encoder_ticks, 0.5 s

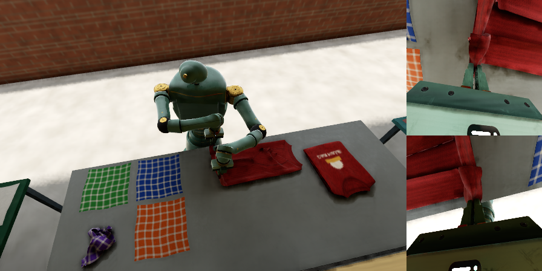R joints 106 -11 -83 89 -134 127 39, 386 115 936, 2 -9 -100, 27 -96 9, 4. L joints 95 31 -66 83 129 -131 -67, 592 174 938, 2 -7 -100, -27 96 -7, 6. Torso joints 219. Base. Camera 1128 173 1955, -61 -9 -78, -10 99 -4
3251,1920,1100,3061,529,3492,2497,4,3124,2398,1292,2989,3516,560,1281,6,219,0,0,2048

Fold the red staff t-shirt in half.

3251,1918,1099,3059,529,3492,2497,5,3123,2399,1293,2990,3515,561,1280,6,219,-18,69,2047
